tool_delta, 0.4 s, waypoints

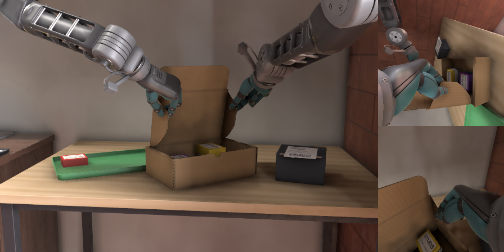R 127 134 1096, -58 73 36, 46 -7 88, 0, tips 19 41 124, 19 58 127, 6 52 123, -10 43 55. L -60 135 990, -2 69 72, -100 -7 4, 0, tips 20 -38 124, 21 -56 127, 5 -46 121, -10 -43 56. Base. Camera 1095, 0 17 99, 100 0 0

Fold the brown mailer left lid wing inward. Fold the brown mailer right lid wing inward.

R453476508493520492500t492518492i501482493m500494497r500499501 L549479507494481508501t499476490i499517494m500501500r500501500 B500500500
